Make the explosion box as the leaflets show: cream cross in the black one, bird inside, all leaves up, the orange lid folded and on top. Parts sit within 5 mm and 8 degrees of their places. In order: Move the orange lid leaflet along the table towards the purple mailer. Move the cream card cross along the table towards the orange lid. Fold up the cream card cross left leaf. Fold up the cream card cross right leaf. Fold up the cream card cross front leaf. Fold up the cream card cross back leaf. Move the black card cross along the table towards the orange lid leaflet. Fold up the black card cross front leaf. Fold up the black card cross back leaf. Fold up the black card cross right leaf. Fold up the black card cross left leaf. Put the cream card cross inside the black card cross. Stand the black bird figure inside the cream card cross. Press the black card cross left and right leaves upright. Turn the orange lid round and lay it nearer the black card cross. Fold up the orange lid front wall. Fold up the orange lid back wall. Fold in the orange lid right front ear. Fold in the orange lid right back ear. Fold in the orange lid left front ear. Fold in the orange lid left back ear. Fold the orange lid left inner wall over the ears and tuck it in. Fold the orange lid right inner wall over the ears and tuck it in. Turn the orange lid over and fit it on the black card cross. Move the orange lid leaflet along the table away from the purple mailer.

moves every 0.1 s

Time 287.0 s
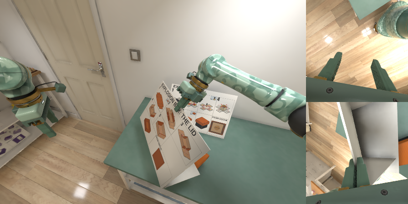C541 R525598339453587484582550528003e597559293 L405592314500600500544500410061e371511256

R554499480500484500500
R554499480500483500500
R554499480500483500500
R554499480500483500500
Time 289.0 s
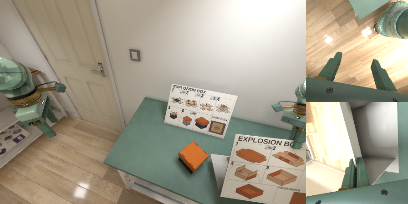C541 R628612303493587452510549587003e628549259 L405592314500600500544500410061e370511256

R501547499
R500532499
R500517499
hold
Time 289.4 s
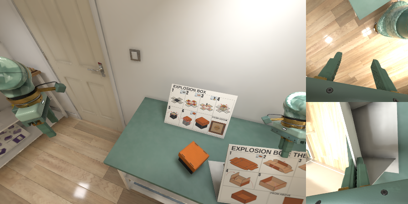C541 R629626303494586450510550586003e626555262 L405592314500600500544500410061e371511256

R499503499
hold
hold
R500504499501500500533
hold
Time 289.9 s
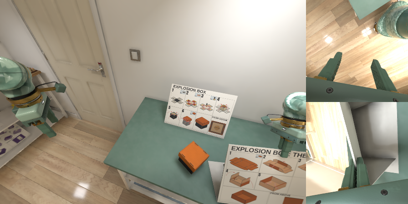C541 R629626303494586450510550586013e626555262 L405592314500600500544500410061e371511256

hold
R500499499500500500500
hold
hold
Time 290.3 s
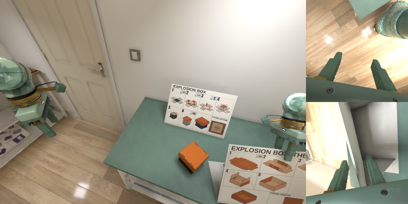C541 R629627303494587450510550586036e626555262 L405592314500600500544500410061e371511256

R500497502
R501481510
R502462518
R502450518
